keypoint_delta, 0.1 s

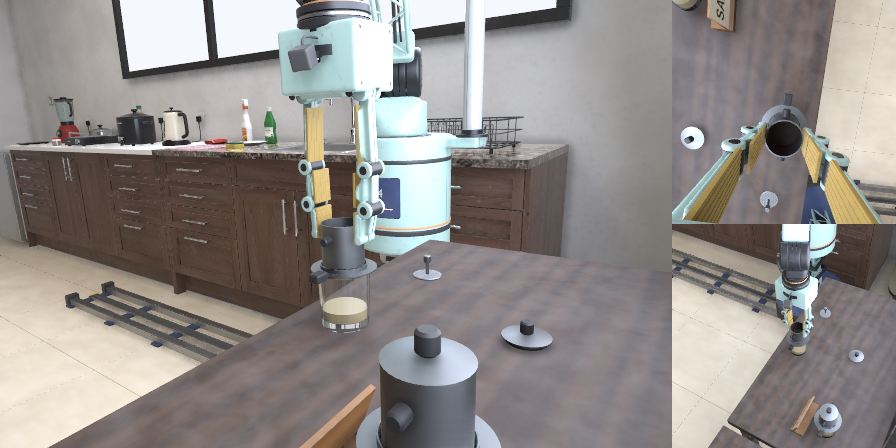R 2 143 607, 0 100 0, -79 0 61, 56. Camera 288, -1 23 97, 100 4 0

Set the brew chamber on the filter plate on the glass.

R500504500496500503504500497
